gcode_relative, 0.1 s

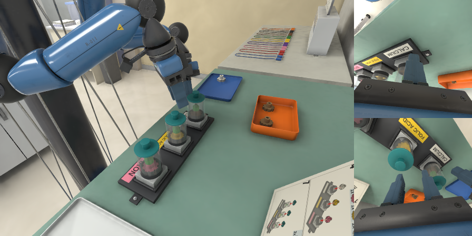R 395 12 157, 18 16 -97, -67 75 0, 38. L 362 175 64, 29 -35 -89, 77 64 0, 0. Base. Camera 574 -387 403, -35 74 -58, 92 39 -7

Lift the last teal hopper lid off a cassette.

T1 G91 G1 X3.1 Y23.2 Z0.2
T2 G91 G1 X0.0 Y0.0 Z0.0 A0.0 B0.0 C0.0 S0.4
